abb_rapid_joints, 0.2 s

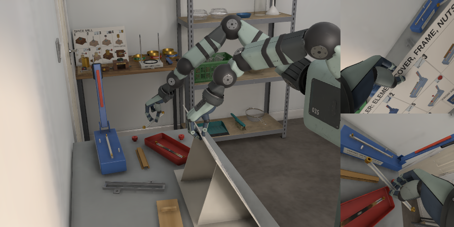R joints 138 36 -3 89 27 -1 -5, 545 -506 140, 0 0 -100, 74 -67 0, 8, tips 12 29 105, 20 50 105, 5 50 106, -8 36 47. L joints 138 -10 53 84 42 -23 -1, 512 -91 246, -15 -1 -99, -96 23 15, 0, tips 13 -31 104, 17 -43 105, 4 -43 103, -10 -42 102. Torso joints 741. Base. Camera 928 917 755, -28 -88 -37, -95 32 -4
T_ROB_R: MoveAbsJ [137.5,36.3,-2.6,88.5,27.4,-0.6,-4.8], vmax, fine, tool0;
T_ROB_R: g_MoveTo 7.8;
T_ROB_R: Set_thumb [12.0,29.4,104.7];
T_ROB_R: Set_index [19.9,49.6,105.2];
T_ROB_R: Set_middle [5.2,50.0,105.8];
T_ROB_R: Set_ring [-8.2,35.9,47.0];
T_ROB_L: MoveAbsJ [137.5,-9.6,52.6,83.9,41.8,-22.5,-1.4], vmax, fine, tool0;
T_ROB_L: g_MoveTo 0.0;
T_ROB_L: Set_thumb [12.8,-30.7,103.9];
T_ROB_L: Set_index [17.3,-43.4,105.4];
T_ROB_L: Set_middle [4.0,-43.2,103.5];
T_ROB_L: Set_ring [-10.4,-42.3,101.9];
Set_torso [740.8];
Set_base [0.0,0.0,0.0];

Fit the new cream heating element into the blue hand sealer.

T_ROB_R: MoveAbsJ [137.6,36.3,-2.6,88.6,27.4,-0.6,-4.8], vmax, fine, tool0;
T_ROB_R: g_MoveTo 0.0;
T_ROB_R: Set_thumb [13.2,38.7,101.8];
T_ROB_R: Set_index [19.1,44.9,103.7];
T_ROB_R: Set_middle [4.9,45.7,103.4];
T_ROB_L: MoveAbsJ [137.6,-9.6,52.6,84.2,41.8,-22.1,-1.2], vmax, fine, tool0;
T_ROB_L: g_MoveTo 2.3;
T_ROB_L: Set_thumb [12.8,-29.0,104.1];
T_ROB_L: Set_index [17.2,-44.4,105.4];
T_ROB_L: Set_middle [4.1,-44.0,103.3];
T_ROB_L: Set_ring [-10.6,-43.9,102.0];
Set_base [0.1,0.0,0.0];
